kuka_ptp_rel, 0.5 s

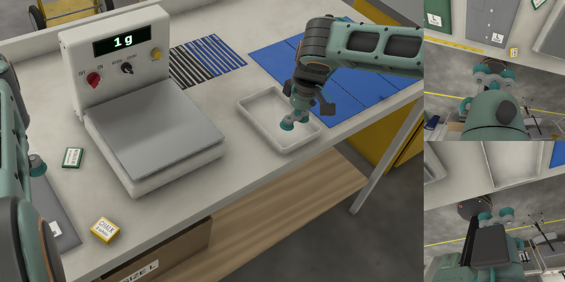R joints 134 34 20 85 52 -38 -48, 567 -432 142, -1 -1 -100, -1 -100 1, 40. L joints 142 -6 11 76 6 -66 7, 622 141 276, 0 0 -100, 0 -100 0, 40. Torso joints 670. Camera 156 165 842, 50 -43 -75, -57 -82 9

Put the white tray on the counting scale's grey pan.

R: PTP_REL {A1 -14.87, A2 -1.48, A3 -3.50, A4 -19.37, A5 -7.82, A6 -5.11, A7 -6.39}
L: PTP_REL {A1 0.08, A2 0.05, A3 0.00, A4 0.13, A5 -0.01, A6 0.07, A7 -0.01}
